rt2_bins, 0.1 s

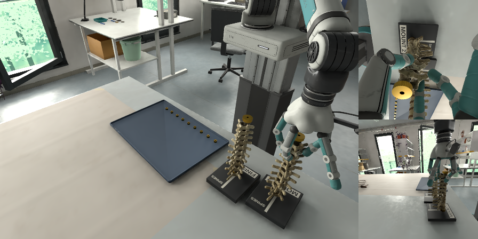R 503 533 219, 0 0 -100, 79 -61 0, 34, tips 0 -25 147, 113 -37 129, 15 21 147, -12 21 146, -113 -37 129. Base. Camera 974 721 626, -45 -68 -59, -83 56 -2

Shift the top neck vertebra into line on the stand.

0 128 128 128 128 128 128 196 128 127 128 128 128 128 129 129 129 126 128 128 128 128 128 128 128 128
